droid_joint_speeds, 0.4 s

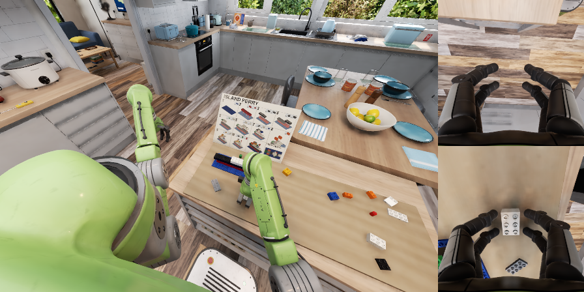R joints -38 -19 76 55 120 147 -20, 399 51 33, 0 -1 -100, -100 2 0, 44, tips 19 -30 147, 18 30 147, -18 30 146, -18 -30 146. L joints 46 2 91 23 66 -155 23, 405 529 146, 0 0 -100, -100 -4 0, 43, tips 18 30 146, 18 -29 146, -18 -30 146, -18 30 147. Torso joints 718. Base. Camera 102 39 683, 59 31 -75, 46 -89 0

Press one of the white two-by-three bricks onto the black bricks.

[0.00, 0.01, -0.01, 0.00, 0.00, -0.01, 0.01, 0.81, 0.000, 0.021, 0.001, 0.000, -0.020, 0.000, 0.000, -0.031, 0.000, 0.000, 0.034, 0.000, 0.00, 0.00, 0.00, 0.00, 0.00, 0.00, 0.00, 0.65, 0.000, 0.000, 0.000, 0.000, 0.000, 0.000, 0.000, 0.000, 0.000, 0.000, 0.000, 0.000, 0.000, 0.000, 0.000, 0.000]
